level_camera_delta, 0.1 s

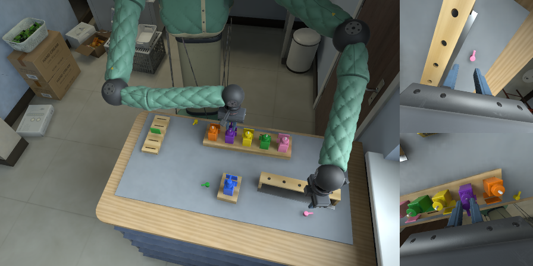R 85 1012 724, 0 100 0, -97 0 26, 18. L 371 1045 388, -1 100 1, -1 1 -100, 36. Base. Camera 1159, -4 82 57, 100 5 0

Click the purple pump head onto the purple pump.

R500500501500500500491 L503541481500499499500 B500500500
